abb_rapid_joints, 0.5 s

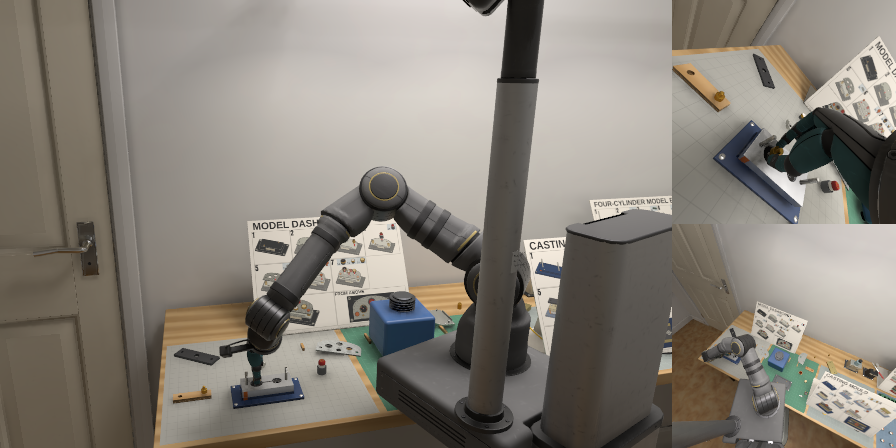R joints -28 54 42 99 -86 70 135, 367 342 863, 3 -2 -100, 94 -34 4, 5, tips 13 27 104, 13 51 105, 6 37 54. Torso joints 589. Base. Camera -530 777 1472, 79 -55 -27, -57 -82 1
MoveAbsJ [-28.2,53.6,42.0,99.5,-85.9,69.7,134.6], vmax, fine, tool0;
g_MoveTo 4.6;
Set_thumb [13.3,26.7,104.3];
Set_index [13.3,50.7,104.8];
Set_middle [5.7,37.2,54.0];
Set_torso [588.6];
Set_base [0.0,0.0,0.0];

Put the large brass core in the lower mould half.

MoveAbsJ [-28.5,54.2,41.6,99.2,-86.3,69.6,135.0], vmax, fine, tool0;
g_MoveTo 0.0;
Set_thumb [13.9,33.4,102.6];
Set_index [14.2,44.4,102.8];
Set_middle [5.7,37.2,53.9];
